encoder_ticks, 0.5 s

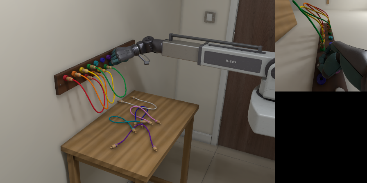R joints 10 89 183 67 -53 -130, 867 3 272, 80 5 -59, 13 96 26, 0, tips 20 44 100, 20 52 98, 7 32 71, -8 29 65, -17 31 58. Torso joints 703. Base. Camera 149 1295 784, 36 -83 -42, -91 -40 1
2166,3062,183,2813,1444,569,0,20,44,100,20,52,98,7,32,71,-8,29,65,-17,31,58,703,0,0,2048

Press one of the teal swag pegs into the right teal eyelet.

2166,3064,178,2811,1442,572,14,16,23,104,17,73,105,6,36,86,-8,30,73,-17,32,66,703,0,0,2048
